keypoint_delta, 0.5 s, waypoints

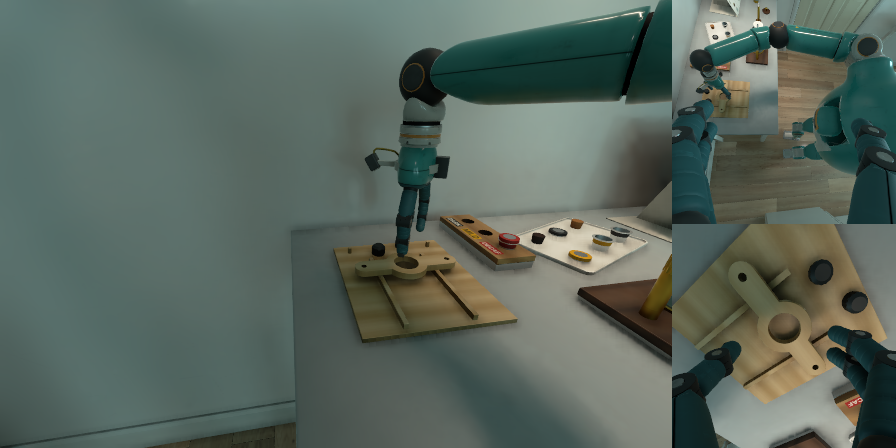R 125 205 420, 1 100 -1, 42 1 91, 83, tips 0 -51 146, 12 49 147, -12 50 146. L -125 -329 164, 69 72 -6, 9 -17 -98, 126, tips 0 75 145, 12 -74 147, -12 -74 147. Base. Head -9 24. Camera 1052, 0 41 91, 100 0 0

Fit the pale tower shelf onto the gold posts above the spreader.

R501555502498500494501502503t500500500i500500500m500501500 L500500500 B500500500
